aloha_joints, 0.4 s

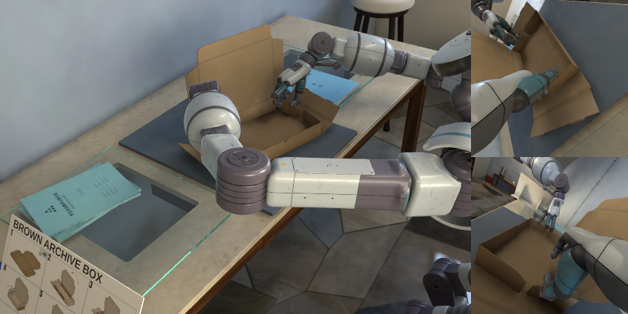R joints 95 49 -52 91 109 -61 -48, 808 -165 78, 9 33 -94, 25 91 34, 24, tips 24 27 134, 25 89 135, 9 55 93. L joints 134 44 -101 89 101 -58 -61, 863 188 77, 38 25 -89, 6 95 29, 0, tips 84 -118 99, 33 -101 130, 7 -105 137. Torso joints 281. Base. Camera -128 1264 1102, 51 -63 -59, -79 -61 -4
[2.335, 0.771, -1.755, 1.551, 1.770, -1.011, -1.073, 0.00, 0.084, -0.118, 0.099, 0.033, -0.101, 0.130, 0.007, -0.105, 0.137, 1.665, 0.854, -0.904, 1.586, 1.909, -1.070, -0.834, 0.20, 0.024, 0.027, 0.134, 0.025, 0.089, 0.135, 0.009, 0.055, 0.093, 0.281, 0.000, 0.000, 0.000]

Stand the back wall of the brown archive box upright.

[2.335, 0.764, -1.776, 1.545, 1.767, -0.995, -1.077, 0.00, 0.084, -0.118, 0.098, 0.034, -0.101, 0.131, 0.007, -0.105, 0.137, 1.656, 0.849, -0.904, 1.576, 1.913, -1.067, -0.847, 0.20, 0.024, 0.027, 0.134, 0.024, 0.089, 0.136, 0.009, 0.055, 0.094, 0.284, 0.000, 0.000, 0.000]
